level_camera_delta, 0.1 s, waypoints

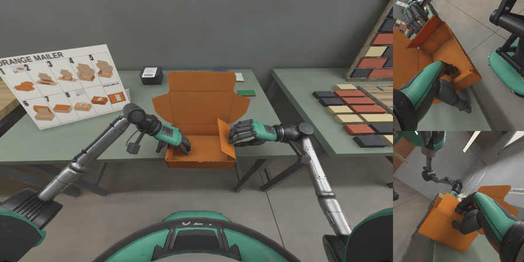R 142 408 261, -77 63 1, -63 -77 0, 24, tips 15 28 124, 21 67 126, 4 67 126, -12 66 122, -27 68 109. L -98 475 261, -10 99 2, -99 -10 0, 96, tips 15 12 123, 21 -105 125, 4 -106 125, -13 -107 121, -28 -104 102. Base. Head 0 48. Camera 1338, 0 79 61, 100 0 0

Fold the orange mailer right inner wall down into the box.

R499513501500500496499t500500500i500499500m501498500r500500500l500500500 L497508499499500503500t500500500i500498500m501505502r500500500l500500501 B500500500 E497498
